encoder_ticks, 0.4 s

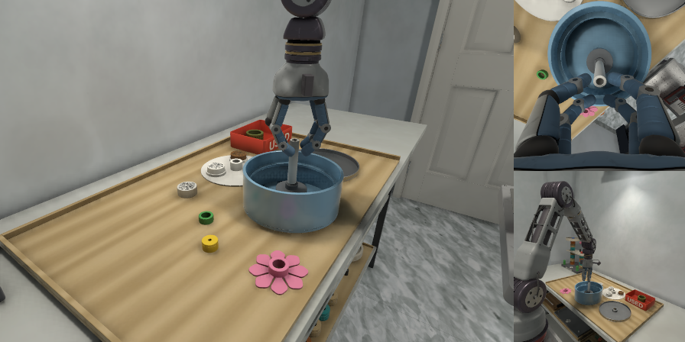R joints -19 20 115 0 45 158, 748 155 154, 0 0 -100, -76 -65 0, 23, tips 18 -19 146, 18 20 147, -18 13 144, -18 -14 145. Torso joints 361. Base. Camera 509 640 362, 50 -75 -44, -83 -56 1
1832,2277,3362,2050,2555,3850,23,18,-19,146,18,20,147,-18,13,144,-18,-14,145,361,0,0,2048

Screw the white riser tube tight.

1842,2265,3382,2047,2548,3351,23,18,-19,146,18,21,147,-18,19,147,-18,-19,147,361,0,0,2048
